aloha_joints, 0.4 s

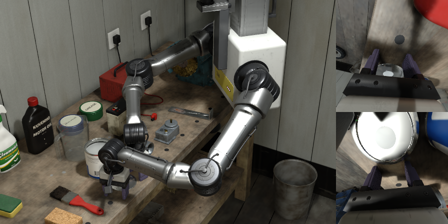R joints 78 -10 -100 68 -98 79 -129, 479 170 12, 0 0 -100, 48 -88 0, 58. L joints 54 38 -57 87 61 -97 -81, 573 259 12, 0 0 -100, 86 -51 0, 58. Torso joints 433. Base. Camera 697 1643 1191, -19 -83 -53, -97 24 -3
[0.945, 0.656, -0.992, 1.515, 1.073, -1.690, -1.422, 0.62, 1.368, -0.176, -1.740, 1.193, -1.708, 1.375, -2.243, 0.62, 0.433, 0.000, 0.000, 0.000]

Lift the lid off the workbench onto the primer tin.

[0.933, 0.657, -0.992, 1.545, 1.075, -1.692, -1.402, 0.62, 1.363, -0.198, -1.737, 1.137, -1.703, 1.371, -2.279, 0.62, 0.432, 0.000, 0.000, 0.000]
